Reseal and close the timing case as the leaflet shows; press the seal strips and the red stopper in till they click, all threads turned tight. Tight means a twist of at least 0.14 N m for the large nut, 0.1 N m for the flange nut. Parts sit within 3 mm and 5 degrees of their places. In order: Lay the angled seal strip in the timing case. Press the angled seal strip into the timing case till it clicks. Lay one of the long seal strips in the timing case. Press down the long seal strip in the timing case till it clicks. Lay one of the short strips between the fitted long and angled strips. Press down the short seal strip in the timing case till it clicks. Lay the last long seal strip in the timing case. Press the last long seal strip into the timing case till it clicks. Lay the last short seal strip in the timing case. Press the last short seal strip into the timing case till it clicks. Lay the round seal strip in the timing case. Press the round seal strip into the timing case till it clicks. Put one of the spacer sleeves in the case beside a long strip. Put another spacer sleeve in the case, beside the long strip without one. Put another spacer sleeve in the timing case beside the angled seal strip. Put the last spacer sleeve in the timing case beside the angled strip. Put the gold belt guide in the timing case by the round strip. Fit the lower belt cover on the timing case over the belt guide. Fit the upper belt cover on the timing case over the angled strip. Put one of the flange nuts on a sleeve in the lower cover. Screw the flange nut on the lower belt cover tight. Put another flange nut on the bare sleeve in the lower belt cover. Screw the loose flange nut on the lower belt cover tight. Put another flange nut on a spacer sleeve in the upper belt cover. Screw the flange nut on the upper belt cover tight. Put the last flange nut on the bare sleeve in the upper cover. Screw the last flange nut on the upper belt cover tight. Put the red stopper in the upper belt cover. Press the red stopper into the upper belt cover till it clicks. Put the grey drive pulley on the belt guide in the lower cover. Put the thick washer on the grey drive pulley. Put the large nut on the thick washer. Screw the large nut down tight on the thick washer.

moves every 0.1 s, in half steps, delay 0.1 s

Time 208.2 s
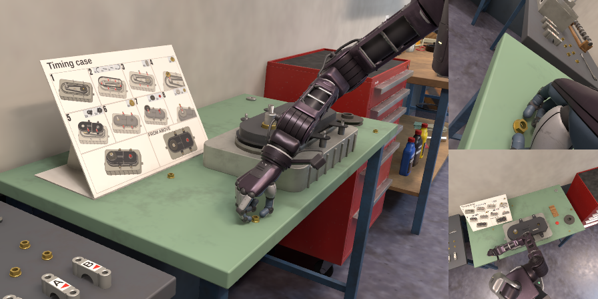C519 R525612471500600500421500438013t514522590i514557591m505537563r492534556l482533550e576547541

hold
Rt501505500i501495500
R500502497
Ri501495500
Ri500495500
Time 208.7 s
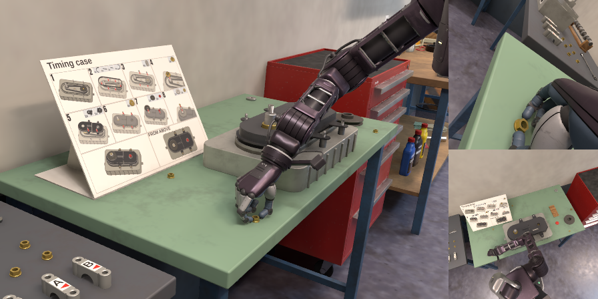C519 R525613471500600500421500438008t515525590i515554592m505537563r492534556l482533550e576548540

Ri500495500
Ri500497500
Rt500500499i501498499m500500499r500500499
Rt500503498i501496497m500500497r500500497l501500498
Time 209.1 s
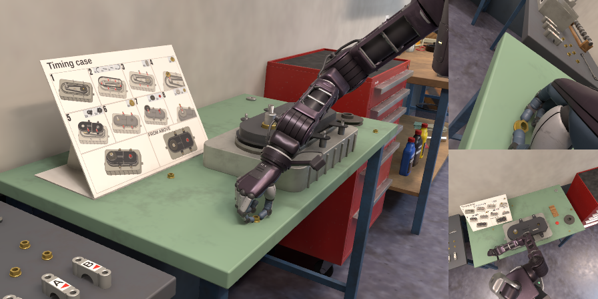C519 R525613471500600500421500438005t515526591i515550592m505536563r492534556l482533550e576548540

Rt500506497i501495496
Rm500500497l501500498
Rt500507497i501493497m500500497r500500498l501500498
R506486505500498500500r500500498
